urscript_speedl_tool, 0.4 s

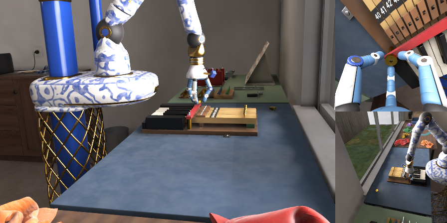R 114 288 1423, 0 100 1, -98 0 -18, 35, tips 0 -26 146, 22 13 147, -22 13 147. Base. Camera 1137, -1 23 97, 100 5 0

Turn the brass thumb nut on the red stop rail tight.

speedl(in_tool([0.000, 0.000, 0.001, 0.00, 0.00, 0.10]), a=5)
rq_move(222)
set_thumb([0.000, 0.023, -0.009])
set_index([-0.028, -0.017, -0.010])
set_middle([0.032, -0.016, -0.009])
set_base([0.000, 0.000, 0.000])
